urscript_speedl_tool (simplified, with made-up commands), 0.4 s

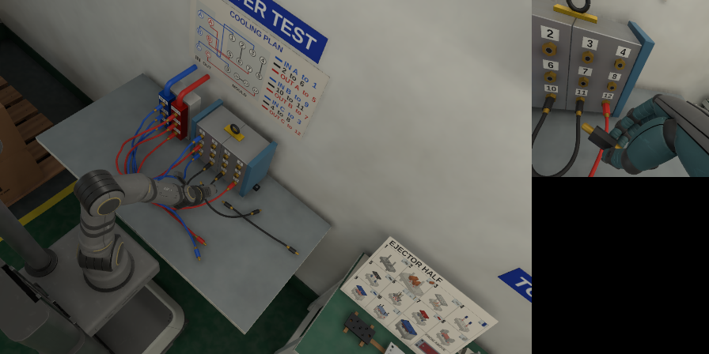R 15 1234 665, -17 91 37, 94 4 33, 10, tips 12 27 105, 17 51 105, 4 48 106. Base. Camera 1392, 17 84 51, 98 -19 0

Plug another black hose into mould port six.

speedl(in_tool([0.060, -0.007, 0.045, -0.01, 0.05, 0.55]), a=5)
rq_move(255)
set_thumb([-0.001, -0.015, 0.006])
set_index([0.001, 0.009, 0.006])
set_middle([-0.001, 0.003, 0.003])
set_base([0.000, 0.000, 0.000])
